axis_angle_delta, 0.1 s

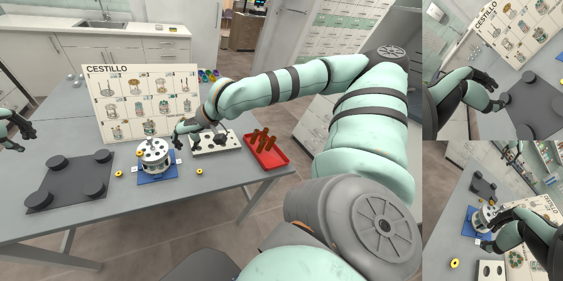R 405 -199 154, 0 -1 -100, 74 67 0, 28, tips 13 19 104, 20 60 105, 5 60 105. L 587 135 202, 0 0 -100, -94 34 0, 28, tips 13 -19 105, 20 -59 106, 5 -60 106. Base. Camera 140 -53 495, 52 -47 -71, -60 -79 9

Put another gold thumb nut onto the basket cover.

right position: -1.3 -2.6 -2.5; rotation: 0.03 0.04 1.00 11.0; gripper: 2.8; thumb: 0.0 0.0 0.0; index: 0.0 -0.1 0.0; middle: 0.0 0.0 0.0
left position: 0.0 0.0 0.0; thumb: 0.0 0.0 0.0; index: 0.0 0.0 0.0; middle: 0.0 0.0 0.0
base: 0.0 0.0 0.0
